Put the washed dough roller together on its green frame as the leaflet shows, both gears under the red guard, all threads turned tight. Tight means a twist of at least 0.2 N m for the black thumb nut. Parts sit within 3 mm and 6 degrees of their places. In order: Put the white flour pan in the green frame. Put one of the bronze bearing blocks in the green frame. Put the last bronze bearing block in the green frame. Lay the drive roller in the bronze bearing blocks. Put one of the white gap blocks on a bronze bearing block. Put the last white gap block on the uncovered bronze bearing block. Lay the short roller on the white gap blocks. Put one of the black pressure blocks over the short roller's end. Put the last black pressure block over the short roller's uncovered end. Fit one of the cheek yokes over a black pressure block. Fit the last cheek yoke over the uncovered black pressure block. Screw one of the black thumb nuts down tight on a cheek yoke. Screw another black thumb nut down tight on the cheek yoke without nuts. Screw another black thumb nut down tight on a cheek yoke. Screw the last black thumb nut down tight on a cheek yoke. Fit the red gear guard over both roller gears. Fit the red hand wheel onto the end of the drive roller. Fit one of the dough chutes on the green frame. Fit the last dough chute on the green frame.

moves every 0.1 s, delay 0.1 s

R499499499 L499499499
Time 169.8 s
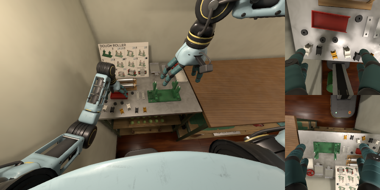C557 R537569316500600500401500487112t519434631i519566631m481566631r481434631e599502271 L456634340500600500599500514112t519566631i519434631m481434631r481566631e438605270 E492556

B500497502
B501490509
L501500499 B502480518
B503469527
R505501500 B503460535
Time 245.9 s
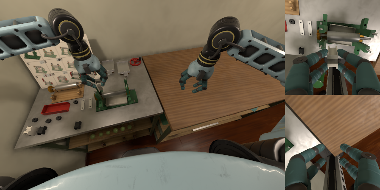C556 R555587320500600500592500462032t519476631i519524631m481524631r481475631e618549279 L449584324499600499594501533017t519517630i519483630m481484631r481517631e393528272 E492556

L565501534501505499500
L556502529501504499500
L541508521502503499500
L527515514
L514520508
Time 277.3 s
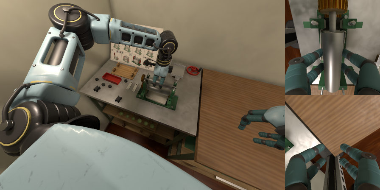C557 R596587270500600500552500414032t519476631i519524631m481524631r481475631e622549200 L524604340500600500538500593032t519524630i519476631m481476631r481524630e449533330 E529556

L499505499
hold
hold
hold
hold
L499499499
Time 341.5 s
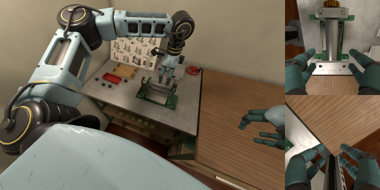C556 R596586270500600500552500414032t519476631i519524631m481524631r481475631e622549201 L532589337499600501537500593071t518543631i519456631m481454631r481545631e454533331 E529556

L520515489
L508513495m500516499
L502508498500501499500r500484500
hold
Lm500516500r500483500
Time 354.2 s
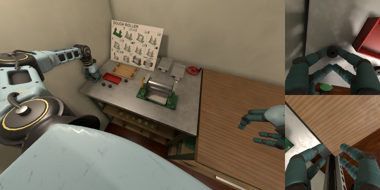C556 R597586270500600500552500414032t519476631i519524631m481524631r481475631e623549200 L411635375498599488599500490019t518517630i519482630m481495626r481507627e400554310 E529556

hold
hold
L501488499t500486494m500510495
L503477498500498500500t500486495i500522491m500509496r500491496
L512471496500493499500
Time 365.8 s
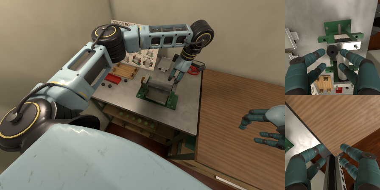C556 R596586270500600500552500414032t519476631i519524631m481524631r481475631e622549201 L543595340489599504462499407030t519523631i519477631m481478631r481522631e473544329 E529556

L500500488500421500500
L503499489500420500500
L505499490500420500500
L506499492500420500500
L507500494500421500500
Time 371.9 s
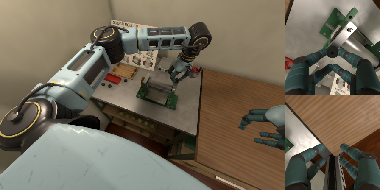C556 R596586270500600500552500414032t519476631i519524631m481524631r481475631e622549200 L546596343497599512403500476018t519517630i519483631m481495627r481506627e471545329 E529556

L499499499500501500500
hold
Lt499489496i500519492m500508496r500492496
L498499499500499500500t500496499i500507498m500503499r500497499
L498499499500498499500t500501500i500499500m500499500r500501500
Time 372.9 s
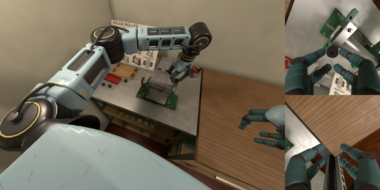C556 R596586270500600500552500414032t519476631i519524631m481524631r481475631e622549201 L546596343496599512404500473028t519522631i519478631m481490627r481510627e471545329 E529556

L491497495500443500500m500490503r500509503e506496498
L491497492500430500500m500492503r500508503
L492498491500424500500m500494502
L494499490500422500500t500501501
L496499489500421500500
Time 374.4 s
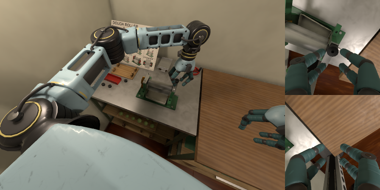C556 R596586270500600500552500414032t519476631i519524631m481524631r481475631e622549201 L547595334500599488600500505030t519524632i519477631m481477631r481523631e471545329 E529556

L508500506500420499500e494494501
L506499507500421499500e496493501
L504499509499421499500e496490500
L502499510499421499500e498492500
L500499511500420499500
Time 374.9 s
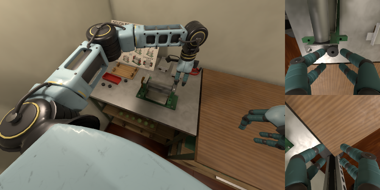C556 R596586270500600500552500414032t519476631i519524631m481524631r481475631e622549201 L551595337512599496532500595030t519524632i519477631m481477631r481523631e469543330 E529556

L497499510500420500500
L495500509500421500500
L493501509500421500500
L491502507500421500500
L490503506500424499500
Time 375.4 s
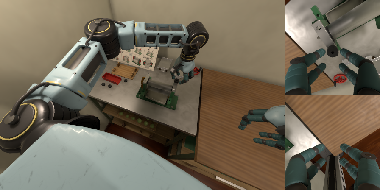C556 R596586270500600500552500414032t519476631i519524631m481524631r481475631e622549201 L550596342508599508431500572030t519524632i519477631m481477631r481523631e469540330 E529556

L492501504500445499500
L494500502500468500500
L497500500500487500500
hold
hold
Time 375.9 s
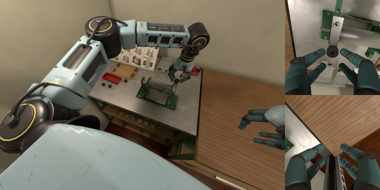C556 R596586270500600500552500414032t519476631i519524631m481524631r481475631e622549201 L548596343503599512402500521030t519524632i519477631m481477631r481523631e470539329 E529556

hold
L498499499500501500500t500494500i500505500m500505500r500495500
L498499499500503500500
L499499499500505500500t500494500i500505500
L499499499500509500500t500498499i500501500
L501499499500516500500t500487494i500519492m500517493r500483493
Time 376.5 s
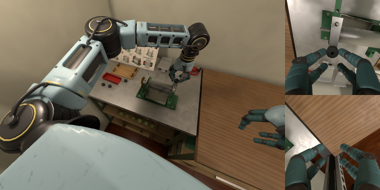C556 R596586270500600500552500414032t519476631i519524631m481524631r481475631e622549201 L548596343503599512403500524023t519519632i519480632m481482631r481518631e470539329 E529556

L502499498500525500500t500476488i500535481m500532483r500468483
L504499497500542500500t499473486i500540475m500535478r500465478
L506499494500559499500t499475488i500537478m500522486r500478486
L506498492500572500500t499476489i500536480m500520488r500480488
L505498490500577500500t500478490i500534481m500518489r500481489
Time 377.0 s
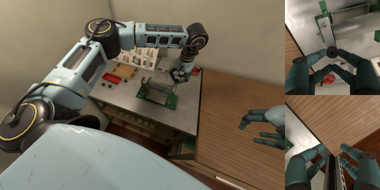C556 R596586270500600500552500414032t519476631i519524631m481524631r481475631e622549200 L549596342507599510420500560018t519517630i519482631m481495626r481505626e469540329 E529556

L503498488500579500500i500532483m500517490r500483490
L501498488500580500500t500479491i500531484m500516491r500484491
L498499487500580499500t500480492i500530485m500515492r500485492
L495498488500580499500t500481492i500529485m500514492r500486492
L493499489500580500500i500528486
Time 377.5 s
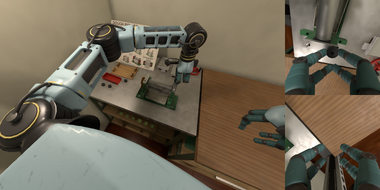C557 R596586270500600500552500414032t519476631i519524631m481524631r481475631e622549200 L551596337512599497526500597018t519517630i519482631m481495626r481505627e468543330 E529556

L491499490500581500500t500482493i500527487m500513493r500487493
L489499492500581500500i500526488m500512494r500488494
L488499494500581500500t499483493m500511494
L487499497500580500500i500525488r500489494
L487499499500580500500
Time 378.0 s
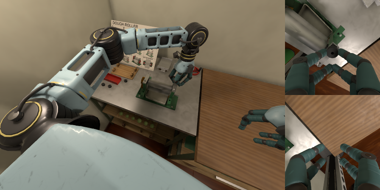C557 R596586270500600500552500414032t519476631i519524631m481524631r481475631e622549200 L548596334502599488598500521019t519517631i519482631m481495627r481506627e470546330 E529556

L487499501500580500500t500484494i500524489m500510495r500490495
L488499504500580500500
L489499506500580500500
L491499508500580500500
L493499509500580500500e503493498
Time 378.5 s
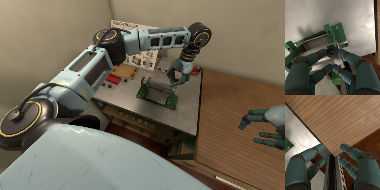C556 R596586270500600500552500414032t519476631i519524631m481524631r481475631e622549200 L543596336490599492563500422019t519517631i519482631m481494627r481506627e472546329 E529556

L495499510500581500500e501494499
L498499510500581500500
L500498510500580500500
L503499510500580500500t499485495i500523490m500509496r500491496
L505499509500579500500
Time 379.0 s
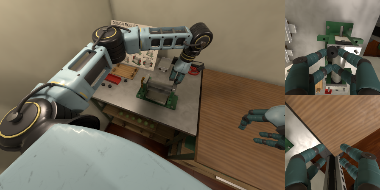C556 R596586270500600500552500414032t519476631i519524631m481524631r481475631e622549200 L543596340489599505459500409019t519517631i519482631m481494627r481506627e473544329 E529556

L506499507500574500500m500508496r500492496
L506499505500565500500t500486495i500522491
L504499503500546500500t500487496i500521492m500506497r500494497
Lt500488496i500519492m500505497r500495497
Lm500504498r500496498
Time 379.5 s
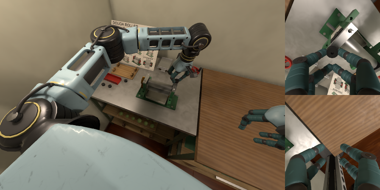C556 R596586270500600500552500414032t519476631i519524631m481524631r481475631e622549201 L546596343496599512404500473019t519517631i519482631m481494627r481506627e471544329 E529556

Lt500489496i500517493m500503498r500497498
Lt500490497i500516494m500502499r500498499
hold
Lt499493498i500512496m500501500r500499500
Lt500497499i500504499
L498499499500499499500t500501500i500499500m500499500r500501500
L498499499500497499500t500503500i500497500m500497500r500503500
L498499499500494500500t500505500i500495500m500495500r500505500
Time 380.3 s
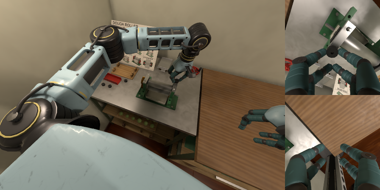C556 R596586270500600500552500414032t519476631i519524631m481524631r481475631e622549201 L546596343497599512402500478023t519519631i519480632m481493628r481508628e471544330 E529556

L497498499500487500500t500505500i500495500m500489502r500510502
L496498498500478500500t500503500i500498500m500489503r500511503
L493497496500460500500m500490503r500510503
L492497494500443500500m500493502r500507502
L491497493500430500500t499499500
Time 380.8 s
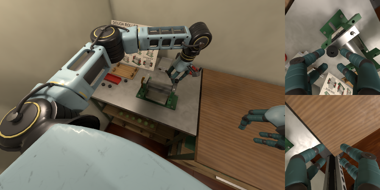C556 R596586270500600500552500414032t519476631i519524631m481524631r481475631e622549201 L545596342494599510413500450032t519524631i519476632m481481630r481519630e471544329 E529556

L492498491501424500500
L493499490500422500500r500502500
L496500489500421500500
L498500488500421500500m500499500
L501499489500420500500
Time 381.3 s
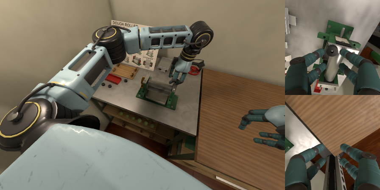C556 R596586270500600500552500414032t519476631i519524631m481524631r481475631e622549201 L542595339488599500499500400030t518523631i519476632m481478631r481523631e473545329 E529556

L503499489500420500500
L505499491500420500500e498500501
L507500492500421500500e498500501
L508500494500421500500e496498501
L509500497500421500500
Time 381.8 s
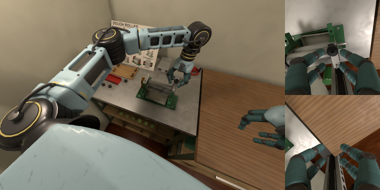C556 R596587270500600500552500414032t519476631i519524631m481524631r481475631e622549201 L545596335494599490588500453030t518523631i519476632m481477631r481523631e472545329 E529556

L509499499499421500500
L509499501499421500500
L509499503500420500500
L508499506500420500500
L506499508500420499500
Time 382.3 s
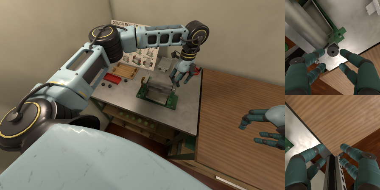C556 R596586270500600500552500414032t519476631i519524631m481524631r481475631e622549201 L549595335505599489588500547030t518523631i519476632m481477631r481523631e470544330 E529556

L504499509500421499500
L502499510500421499500
L500499510500421500500
L497500510500421500500
L495500509500421500500
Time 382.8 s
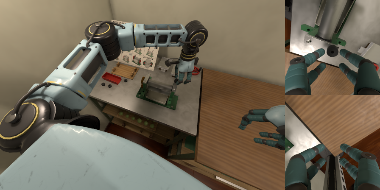C556 R596586270500600500552500414032t519476631i519524631m481524631r481475631e622549201 L551595339512599501489500599030t518523631i519476632m481477631r481523631e468542330 E529556

L493501509500421499500
L491502508500420499500e505490497
L490503506500424500500
L492501504500444500500
hold
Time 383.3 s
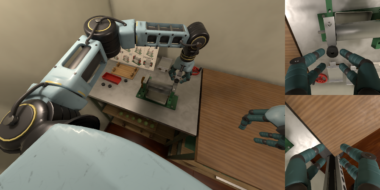C556 R596586270500600500552500414032t519476631i519524631m481524631r481475631e622549201 L549596343505599511408500538030t518523631i519476632m481477631r481523631e469538329 E529556

hold
hold
hold
L498500499
Lt500494499i500506499m500505500r500496500
L498500499500501500500
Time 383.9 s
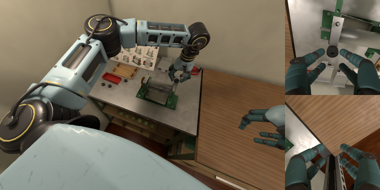C556 R596586270500600500552500414032t519476631i519524631m481524631r481475631e622549201 L548596343502599512402500521030t518523631i519476632m481477631r481523631e470538329 E529556

L499500499500502500500t500495500i500506500r500496500
L499500499500505500500t500501500i500505500m500505500r500496500
L500500499500509500500i500500499r500496500
L501500499500516500500t500488496i500518493m500517494r500483494
L502500498500525500500t500475488i500534481m500531482r500468482
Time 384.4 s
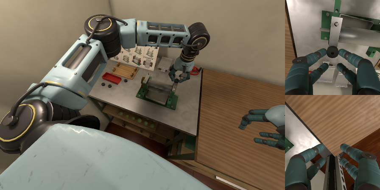C556 R596586270500600500552500414032t519476631i519524631m481524631r481475631e622549201 L548596343503599512404500527023t518520631i519480631m481484631r481517631e470538329 E529556

L503499496500542499500t500468483i500543471m500538472r500462473
L505499494500559499500t500473485i500539475m500525481r500475482
L506499492500572499500t500475488i500537478m500523485r500478486
L505499489500578500500t501477489i500535480m500520487r500480487
L503499488501580500500t501477490i500534481m500519488r500481488
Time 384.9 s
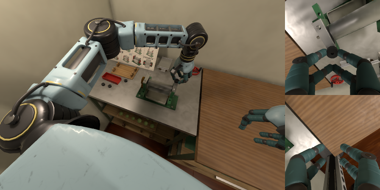C557 R596586270500600500552500414032t519476631i519524631m481524631r481475631e622549200 L550596341510599507442500582018t518516630i519482631m481495626r481505626e468540329 E529556

L500499487500580500500t500478490i500533482m500518489r500482489
L498499487500580499500t500479491i500532483r500483490
L495499488500580499500i500531484m500517490r500484491
L493499489500580499500t500480491i500530485m500516491
L491499490500580500500i500529485m500515491r500485491
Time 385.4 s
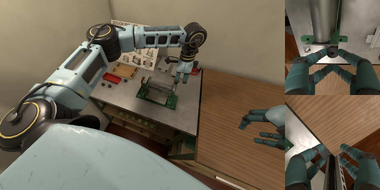C557 R596586270500600500552500414032t519476631i519524631m481524631r481475631e622549200 L551596337511599495536500593018t519517630i519483631m481495626r481506626e468543330 E529556

L489499492500580500500t500480492i500528486m500515492r500485492
L488499494500580500500t500481492m500514492r500486492
L487499496500580500500
L487499499500580500500i500527487r500487493
L487499501500580500500
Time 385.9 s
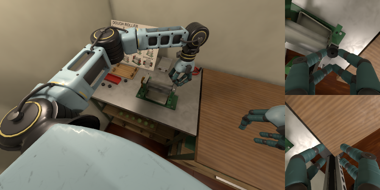C557 R596586270500600500552500414032t519476631i519524631m481524631r481475631e622549200 L547596334500599488600500499018t519517630i519483631m481495626r481506626e470546329 E529556

L488499504500580500500
L489499506500581500500t500482493m500513493
L491499508500581500500
L493499509500581500500i500526488r500488494
L495499510500580500500e502494499
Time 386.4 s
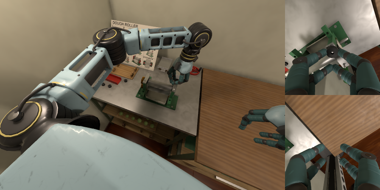C556 R596586270500600500552500414032t519476631i519524631m481524631r481475631e622549200 L543596337489599495544500410018t519517630i519482631m481495627r481506626e473546329 E529556

L498499510500580500500m500512493
L500499510500580500500t500483493m500511494
L503499510500580500500t500484494i501525489r500489495
L505499508500579500500i501525489m500510495r500490495
L506499506500574500500t500485494i501524489
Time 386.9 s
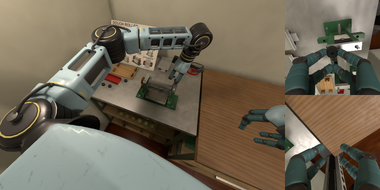C556 R596586270500600500552500414032t519476631i519524631m481524631r481475631e622549201 L543596341490599507441500420018t519517630i519482631m481495627r481506627e472544329 E529556

L506499504500566500500m500509495r500491495
L504499502500546500500t500486495i501523490m500509496r500492496
Li501523490m500508496
Li501522490
Li501522491
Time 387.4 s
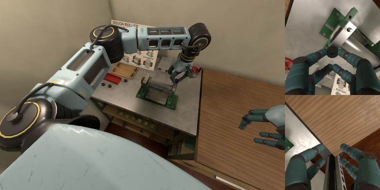C556 R596586270500600500552500414032t519476631i519524631m481524631r481475631e622549200 L546596343497599512403500476019t519517631i519482631m481495627r481506627e471544329 E529556

Li501522491m500508496r500493496
hold
Lt500490497i501516494m500505498r500495498
Lt500497499i500506498m500502499r500498499
L498499499500498500500t500501500i500499500m500499500r500501500
L498499499500497500500t500503500i500497500m500497500r500503500
L498499499500494500500t500505500i500495500m500495500r500505500
L497499499500487500500t500506500i500495500m500489502r500510502
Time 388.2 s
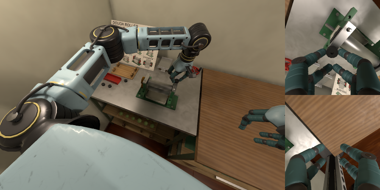C556 R596586270500600500552500414032t519476631i519524631m481524631r481475631e622549201 L546596343497599512403500476024t519519631i519479631m481492627r481509627e471544329 E529556

L496498499500478500500t500503500i500498500m500488503r500511503
L493497497500460500500m500489503r500510503
L492497495501443500500i500501500m500493502r500507502
L491497492501430500500m500496501
L492498491501424500500m500497501r500503501
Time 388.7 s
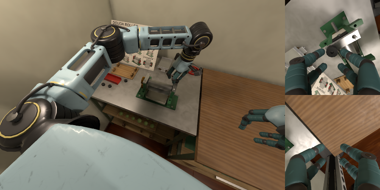C556 R596586270500600500552500414032t519476631i519524631m481524631r481475631e622549201 L544596342492599509424500435031t519523631i519476631m481479630r481521630e472544329 E529556

L494499489500422500500
L496500489500421500500
L498500488500421500500
L501499489500420500500
L503499489500420500500
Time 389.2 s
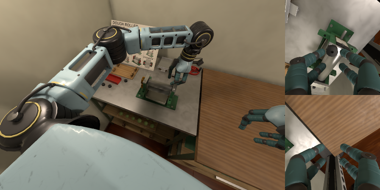C556 R596586270500600500552500414032t519476631i519524631m481524631r481475631e622549201 L543595338488599497521500402030t519523631i519477631m481477631r481523631e473545329 E529556

L505499491500421500500e499500501
L507500493500421500500e496498501
L508500494500421500500
L509499496500420500500
L509499499500420500500
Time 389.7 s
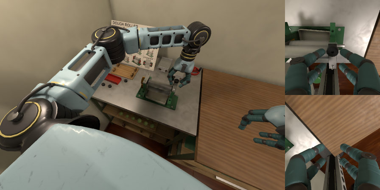C556 R596586270500600500552500414032t519476631i519524631m481524631r481475631e622549201 L546596334497599488596500473030t519523631i519477631m481477631r481523631e472545329 E529556

L509499501500421500500
L509499504500421500500
L508499506500421499500
L506499508500420499500
L504500509500420499500
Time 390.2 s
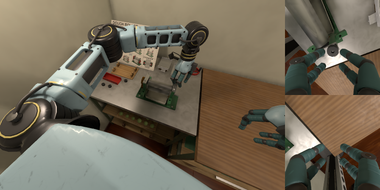C556 R596586270500600500552500414032t519476631i519524631m481524631r481475631e622549201 L550595336509599492568500573030t519523631i519477631m481477631r481523631e469544330 E529556

L502500510500421500500
L499499510499421500500
L497499510500421499500
L495500509500421499500
L493501509500420500500
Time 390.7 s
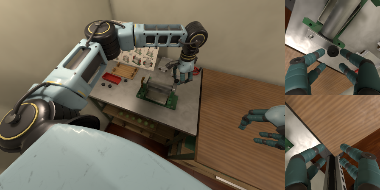C556 R596586270500600500552500414032t519476631i519524631m481524631r481475631e622549201 L551596340511599504467500594030t519523631i519477631m481477631r481523631e468541330 E529556

L491502507500420500500
L490503506500424500500e507493497
L492501504501445500500e505493497
L494500502500468500500
hold
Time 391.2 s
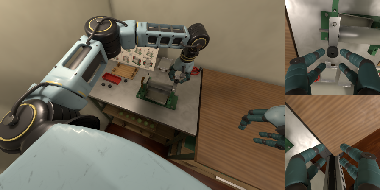C556 R596586270500600500552500414032t519476631i519524631m481524631r481475631e622549201 L548597343503599512404500526030t519523631i519477631m481477631r481523631e470539329 E529556

hold
hold
hold
L499500499501502499500t500495500i500506500m500505500r500495500
L500500499501503499500
L500500499501506499500t500495500m500505500r500495500
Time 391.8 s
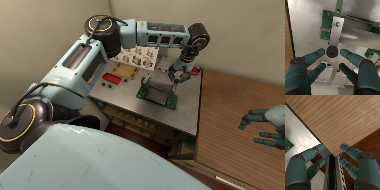C556 R596586270500600500552500414032t519476631i519524631m481524631r481475631e622549201 L548596343502599512402500520029t519522631i519477631m481478631r481522631e470538329 E529556

L500499499500509500500t500498500i500506500m500505500r500495500
L501499499500516500500t500495498i500509497m500508497r500492497
L502500499500525500500t500482492i500528486m500526487r500474487
L504500497500542500500t500471485i500541472m500538474r500462474
L505499494500559500500t500469482i500544467m500535472r500465473
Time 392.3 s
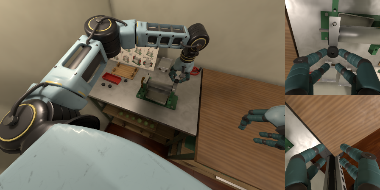C556 R596586270500600500552500414032t519476631i519524631m481524631r481475631e622549201 L549597343505599512406500535019t519518630i519483631m481490628r481510628e469538329 E529556

L505499492500571500500t500469482i500544467m500531476r500470476
L505499490500577500500t500470483m500530477r500470477
L503499489500580500500
L501499488500580500500t499470483
L498499488500580499500
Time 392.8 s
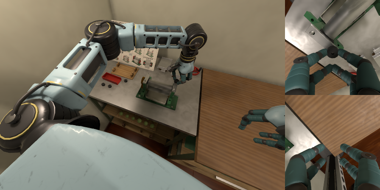C557 R596586270500600500552500414032t519476631i519524631m481524631r481475631e622549200 L551597340512599503471500596017t519517630i519484631m481495626r481505626e468542330 E529556

L496499488500580499500
L494499489500581499500
L492499490500581500500t500471484i500543468r500471478
L490499492500580500500
L489499494500576500500
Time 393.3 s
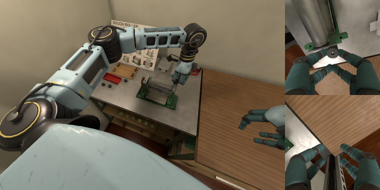C557 R596586270500600500552500414032t519476631i519524631m481524631r481475631e622549200 L550597335508599491572501569017t518517630i519484631m481495626r481505626e469545330 E529556

L490499496500562500500
L492499497500546499500i500543469m500529478
L494499498500533499500
L495499498500526500500
L495499499500524500500
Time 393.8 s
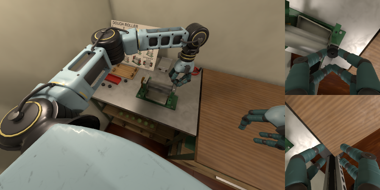C557 R596586270500600500552500414032t519476631i519524631m481524631r481475631e622549200 L547597334499599487600500499017t519517630i519484631m481495626r481505626e471546329 E529556

L496499499500523500500
L495499499501523500500
L495499499501523500500t500472485r500472479
L496499500500523500500
L496499500500522499500
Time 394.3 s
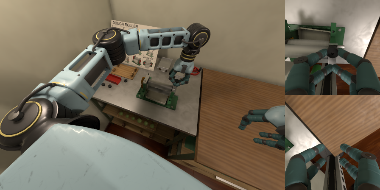C557 R596586270500600500552500414032t519476631i519524631m481524631r481475631e622549200 L545597334495599488593501464017t519517630i519484631m481495626r481505626e472546329 E529556

L496499500500518499500
L497499500500514499500
L497499499500510500500
L498499499500509500500
L498499499500508500500
